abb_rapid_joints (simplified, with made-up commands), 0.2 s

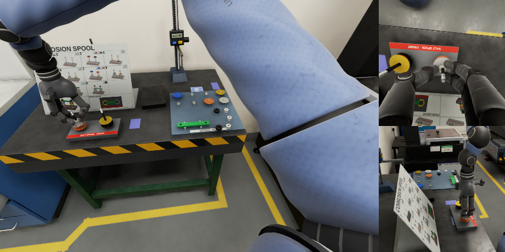R joints 118 -2 -117 83 -65 31 99, 782 193 81, 0 1 -100, 24 97 1, 6, tips 0 -18 177, 15 13 178, -15 10 178. Torso joints 510. Base. Camera 134 -33 530, 67 -27 -69, -38 -93 0
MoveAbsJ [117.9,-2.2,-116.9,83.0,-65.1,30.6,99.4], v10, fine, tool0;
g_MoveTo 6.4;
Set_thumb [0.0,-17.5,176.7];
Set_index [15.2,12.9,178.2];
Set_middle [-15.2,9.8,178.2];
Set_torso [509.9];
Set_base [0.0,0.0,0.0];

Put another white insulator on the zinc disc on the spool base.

MoveAbsJ [117.9,-2.1,-116.8,83.1,-65.0,30.4,99.4], v10, fine, tool0;
g_MoveTo 9.4;
Set_thumb [0.0,-19.5,176.7];
Set_index [15.2,15.9,178.2];
Set_middle [-15.2,11.8,178.2];
